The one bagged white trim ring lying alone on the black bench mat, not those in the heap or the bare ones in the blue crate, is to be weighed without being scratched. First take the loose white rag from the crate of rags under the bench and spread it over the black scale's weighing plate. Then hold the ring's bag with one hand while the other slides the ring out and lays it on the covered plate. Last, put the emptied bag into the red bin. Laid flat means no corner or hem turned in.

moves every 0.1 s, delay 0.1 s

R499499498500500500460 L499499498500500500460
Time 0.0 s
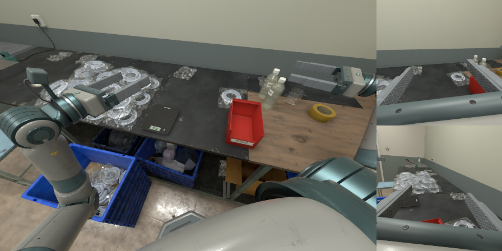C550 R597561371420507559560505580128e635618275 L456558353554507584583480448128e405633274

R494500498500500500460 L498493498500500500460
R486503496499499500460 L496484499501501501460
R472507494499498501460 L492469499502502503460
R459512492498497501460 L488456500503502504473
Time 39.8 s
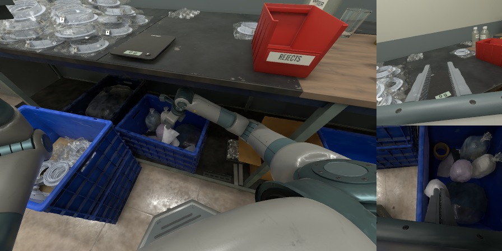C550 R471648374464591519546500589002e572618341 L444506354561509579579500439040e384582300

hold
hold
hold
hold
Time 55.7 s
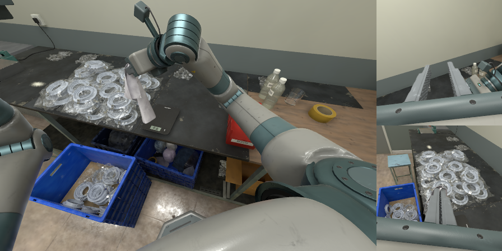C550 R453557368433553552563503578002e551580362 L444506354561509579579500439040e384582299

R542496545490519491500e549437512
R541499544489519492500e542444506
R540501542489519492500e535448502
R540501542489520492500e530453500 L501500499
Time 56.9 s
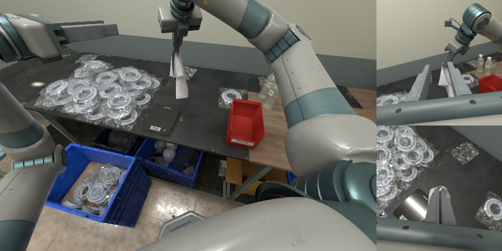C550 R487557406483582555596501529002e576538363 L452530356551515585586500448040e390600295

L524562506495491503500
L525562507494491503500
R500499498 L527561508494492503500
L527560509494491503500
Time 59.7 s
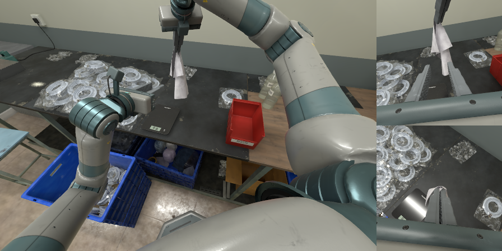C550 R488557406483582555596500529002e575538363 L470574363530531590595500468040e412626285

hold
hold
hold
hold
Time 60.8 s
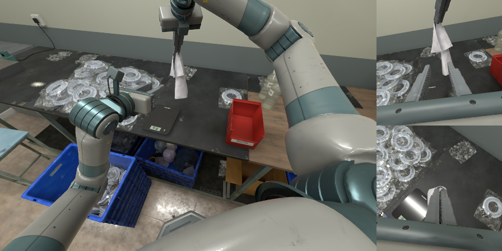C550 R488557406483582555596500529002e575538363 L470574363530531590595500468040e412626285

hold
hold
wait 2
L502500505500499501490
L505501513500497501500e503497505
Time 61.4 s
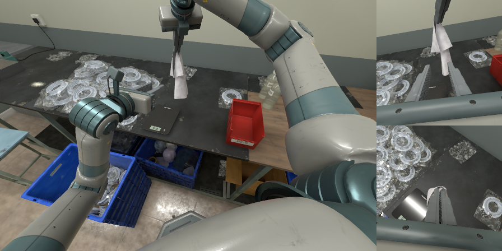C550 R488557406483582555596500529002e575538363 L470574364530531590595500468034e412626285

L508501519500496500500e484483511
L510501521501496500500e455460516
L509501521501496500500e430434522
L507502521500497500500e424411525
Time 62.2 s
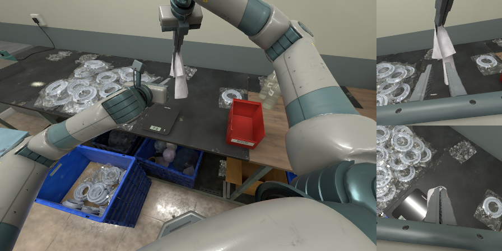C550 R488557406483582555596500529002e576537362 L477575378522530593597501477030e383580299

L504503520499496500500e495406516
L505503522499496500500e508421515
L507504527499496500500e518439515
L507505529e520456513
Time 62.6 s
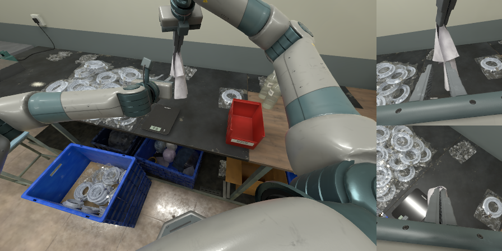C550 R488557406483582555596500529002e576538363 L479577386517530594598501482030e384552305

L507506528500498500500e520467511
L506506526e520467509
L505507524e522461508
L504506522e523455506
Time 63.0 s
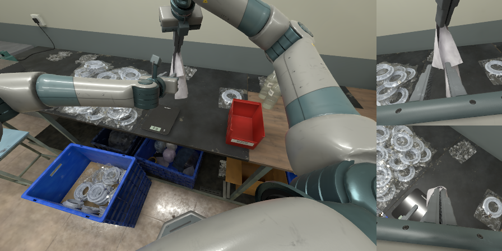C550 R488557406483582555596500529002e575538362 L481580396515530594599500484030e391540308

L502505519e523461505
L501503513e515476503
hold
L499500502
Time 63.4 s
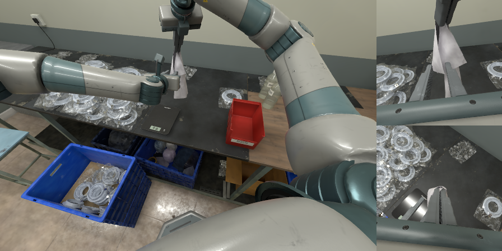C550 R488557406483582555596500528002e575537362 L481581402516530594599501484030e397529310

L499500499499500500470
hold
hold
hold
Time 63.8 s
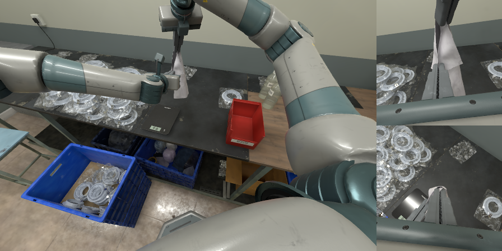C550 R488557406483582555596500529002e575538362 L482582402515531594599501484002e398529310

hold
hold
hold
hold
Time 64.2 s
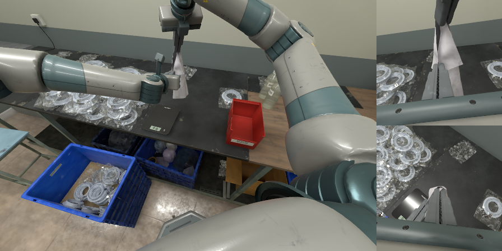C550 R488557406483582555596500529002e575538362 L482582402516531594599501483002e397529310

hold
hold
hold
hold
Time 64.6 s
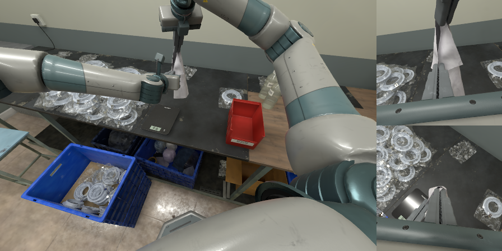C550 R488557406483582555596500529002e575538362 L482582402516531594599501483002e397529310

hold
hold
hold
hold
hold
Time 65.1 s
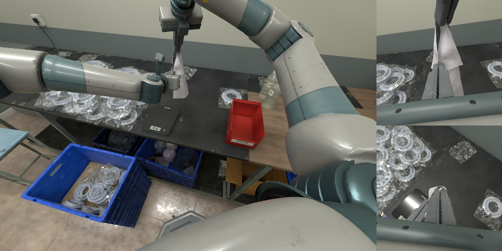C550 R488557406483582555596500529002e575538362 L482582402516531594599501483002e397529310

hold
hold
R501499498501498500500 L493497499498500500500
R502500498502497500500 L486495501494500501500e494485493
R504501497502495501500 L477491502489500502500e491470487
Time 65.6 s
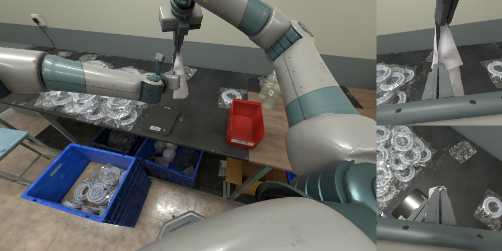C550 R488557406483582555596500529002e576538362 L481581402516532593599500483002e396528309

R504502497502494501500 L472488503485500503500e492457483
R506503496503492501500 L471484501481501503500e498447480
R507504496504491501500 L474481499479502504500e505441478
R508506495504490502500 L480478496478503504500e513440478
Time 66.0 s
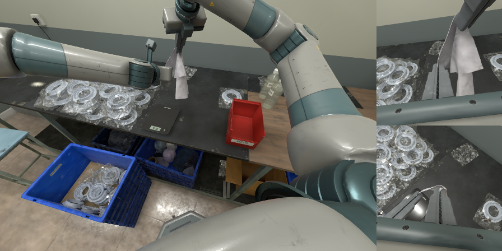C550 R490558406478580556593500536002e582541361 L472578403515548586599501483002e395512302

R508506495505490502500 L486476494479504504500e515451482
R507507494505489503500 L490475494481507504500e508469487
R506508494505489503500 L491476493483511504500e499487491
R502510493506489503500 L493478493487516503500e489502495
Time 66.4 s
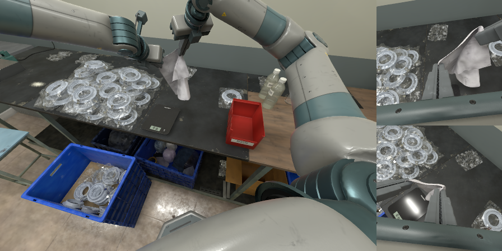C550 R492561404469576557588500547002e591545359 L467570402516568572597501477002e397498297

R499512491506489504500 L494481493491520503500
R496512489507489504500 L496483493495522502500
R495513489507489505500 L497484494497523502500
R491513489507490505500 L498484494497523502500
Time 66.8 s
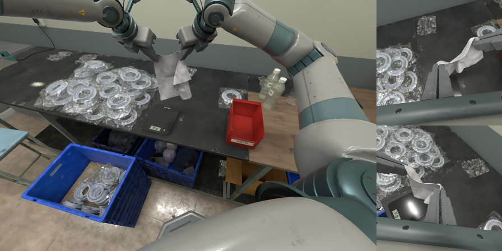C550 R492565402458570558581500558002e599551355 L465564401528576559590501456002e391502296

R487513490506490506500 L497485494498523502500
R483513491506490506500 L497485494498523502500
R481513492506490506500 L496485494498523501500
R480511493506490505500 L496484494498523501500
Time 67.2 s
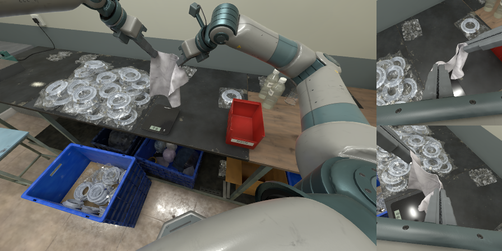C550 R488570399447563557574500567002e603558353 L464559400540578548576502434002e388510298

R480510493505491505500 L496484494498523502500
R482508495504493504500 L497485493499522502500
R485507495504494504500 L497487493499520502500
R487505496503495503500 L498489494499515501500
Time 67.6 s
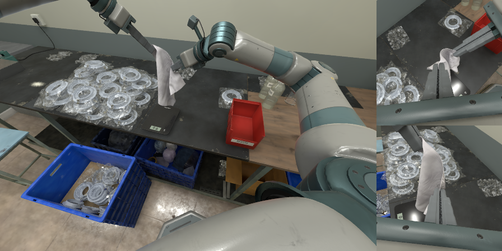C550 R482574398439556555567500574002e603563353 L463554398549580534556501417002e390515301

R489504496503496502536 L498492495499511501500
R492502497502497502500 L499494497499507500500
hold
L499498498500501500500
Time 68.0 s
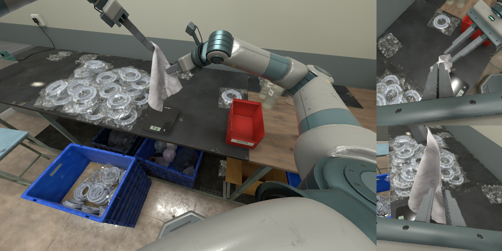C550 R479575397435553554564500577038e603565352 L463552397553581527545500411002e393516303

R500499498500500500500 L499499498
hold
hold
R506501496501499501500
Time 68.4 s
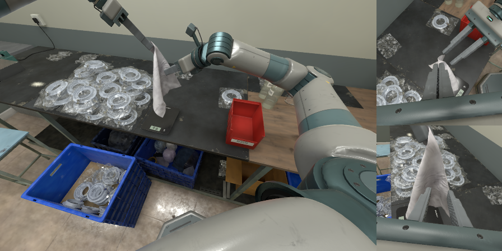C550 R479575397434553554563500577038e603565352 L463552397553581527545500411002e392516303

R515505493
R527510488502497503500e536503478
R536512485503496504500
R541514483503496505500
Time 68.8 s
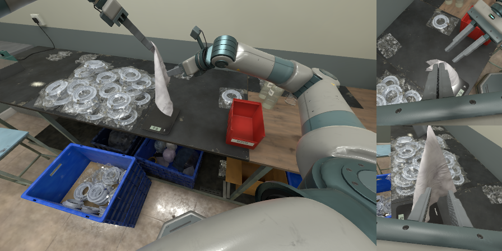C550 R484578395432551553562500578038e614566346 L463552397553581527545500411002e393516303

R542515482504496505500
R541515482504496504500
R540515483504495504500
R535513486503496504500
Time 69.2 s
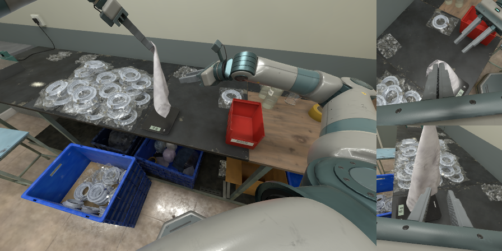C550 R498583390427544552558500581038e630566332 L463552397553581527545500411002e392516303

R528510488502496503500
R517506492501498502500
hold
hold
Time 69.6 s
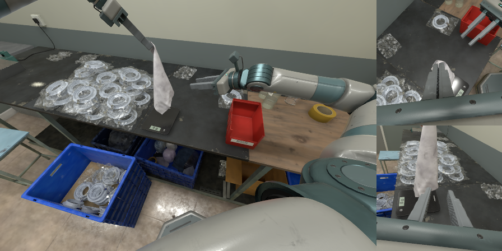C550 R507586387424540550555500583038e638563323 L463552397553581527545500411002e392516303

hold
R499499498
hold
hold
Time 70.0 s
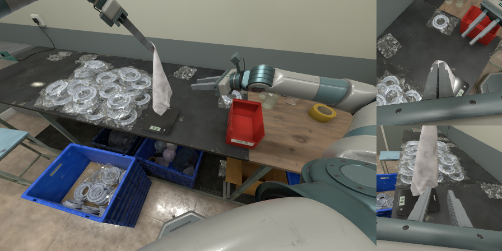C550 R508587386424540550555500583038e639563322 L463552397553581527545500411002e392516303

hold
L499498498
hold
hold
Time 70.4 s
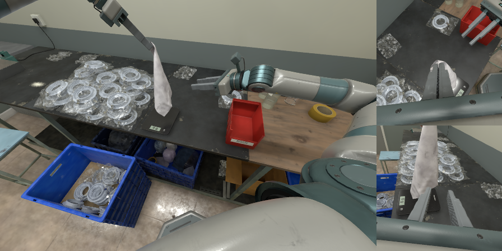C550 R508587386424540550555500583038e639563323 L463552397553581527545500411002e392516303

hold
hold
hold
hold
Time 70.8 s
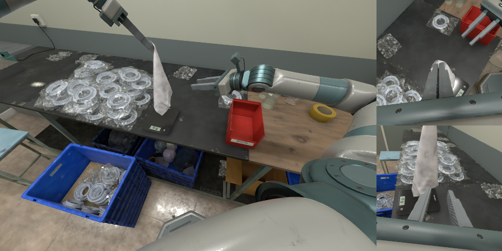C550 R508587386424540550555500583038e639563323 L463551397553581527545500411002e392516303

hold
hold
hold
hold
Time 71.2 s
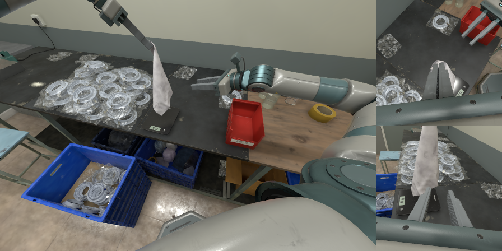C550 R508587386424540550555500583038e639563323 L463551397553581527545500411002e392516303

hold
hold
hold
hold
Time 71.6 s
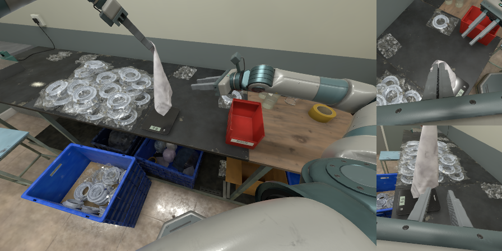C550 R508587386424540550555500583038e639563323 L463551397553581527545500411002e392516303

hold
hold
hold
hold
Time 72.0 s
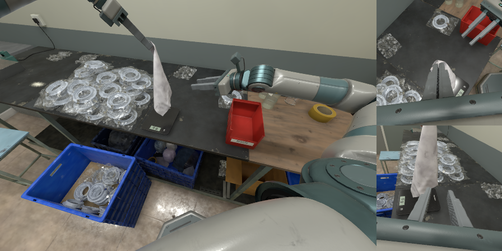C550 R508587386424540550555500583038e639563323 L463551397553581527545500411002e392516303

hold
hold
hold
hold
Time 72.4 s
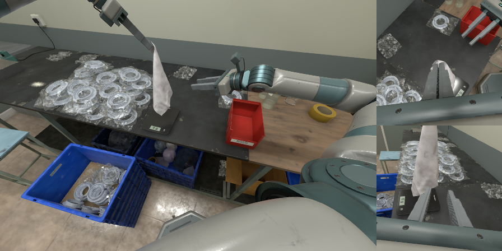C550 R508587386424540550555500583038e639563323 L463551397553581527545500411002e392516303

hold
hold
hold
hold
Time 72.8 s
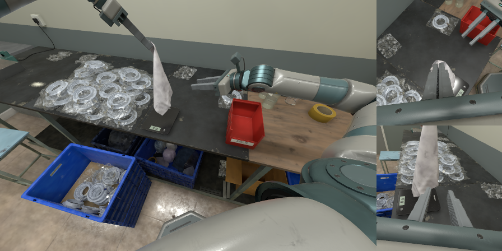C550 R508587386424540550555500583038e639563323 L463551397553581527545500411002e392516303

hold
hold
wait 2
R499500498 L499499498499498499500
R499501498 L500498498497494499500
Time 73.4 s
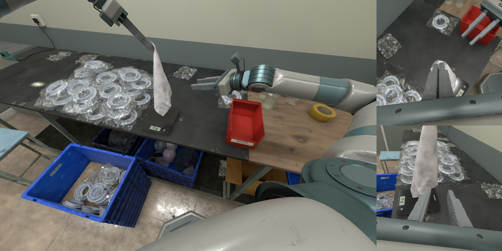C550 R508587386424540550555500583038e639563323 L463551397553581527545500411002e392516303

R499502498 L500498499495490497500
R499503499 L500497500493486496500
R499503499 L500498500491483495500
R499503499 L499498500490481495500
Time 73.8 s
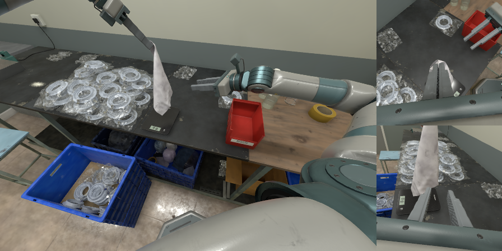C550 R507588386424540550555500583038e638564323 L463551398552581528558492419002e392515303

R499502498 L500498500489480495500
R499502498 L500498500489479495500
R499502498 L500497500490479495500e506490499
R499503498 L500497500490479495500
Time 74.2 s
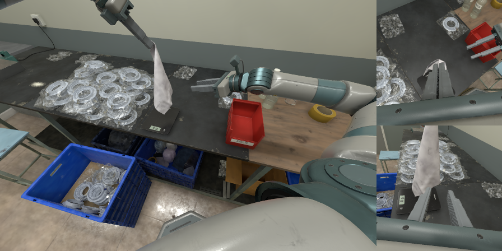C550 R507589386424540550555500583038e638564323 L463551399549582530574479436002e393512302

R498503498 L499498500490480495500
R498503498 L500498500489480495500
R498504499 L500498500490480495500
R499505499 L500498500490479495500
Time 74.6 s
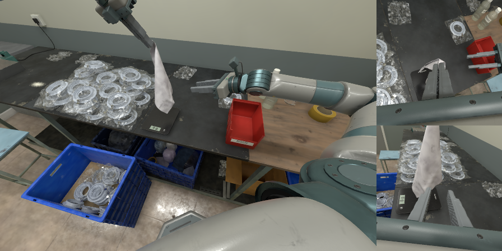C550 R507590386424540550555500583038e638565323 L463550399547583531585468458002e395508301

R499505499 L500498500490479494500
R499505498 L500497500490479494500
R498505498 L500498500490479494500
R498505498 L500498500490479494500
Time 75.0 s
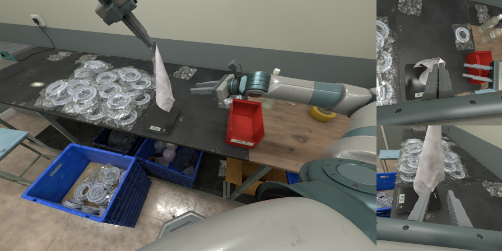C550 R507592386424540550555500583038e638566323 L463550400544583533590458484002e397506301

R498505498 L499498500491479493500
R498505498 L499498500491480493500
R498505498 L499497499492480493500
R498505499 L500498499491479493500e508492499
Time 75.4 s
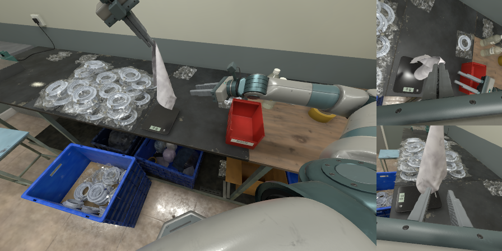C550 R506595386424540550555500583038e638567323 L463550401543584534587451511002e398503300

R499504499 L500498500492479493500
R499504498 L500498500491479493500
R499503498 L500497500492479493500
R498503498 L500498500491479493500
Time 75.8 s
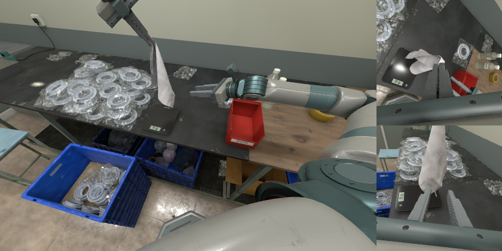C550 R506596386424540550555500583038e637568323 L463549401541584536577447536002e400500299

L500498500492479493500
R499502498 L500498500492479493500
R499502499 L499498500492479493500
R499502498 L499498499492479493500
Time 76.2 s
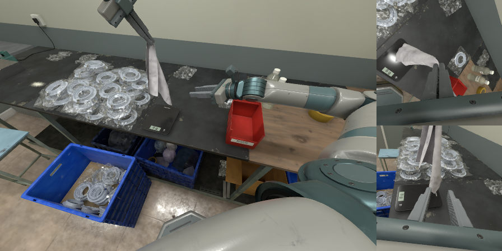C550 R506597386424540550555500583038e637568323 L464549402539584538561446558002e402497298

R499502498 L500497499492481493500
R499502498 L500498499493482494500
R499502498 L500498499494486495500
R499502499 L499499499496489497500
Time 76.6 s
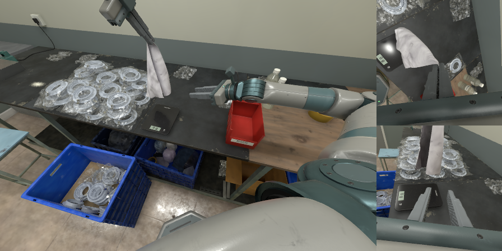C550 R506598386424540550555500583038e637569323 L464549402537585538543448574002e404495298

Re499498502 L499499499498494498500
L499499499499497499500
hold
hold
